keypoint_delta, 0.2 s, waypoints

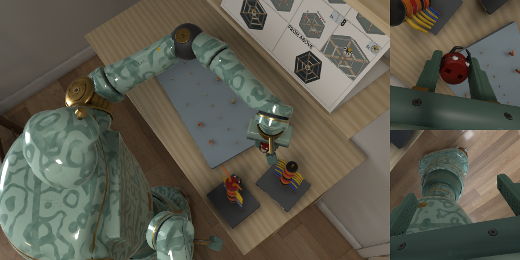R -125 894 71, 0 100 0, 10 0 -99, 110. L 100 953 346, 0 100 1, -96 0 28, 36. Base. Camera 1187, -10 92 39, 99 11 0

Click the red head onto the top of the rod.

R500500500500500500500500500 L535474472510499499489499498 B500500500
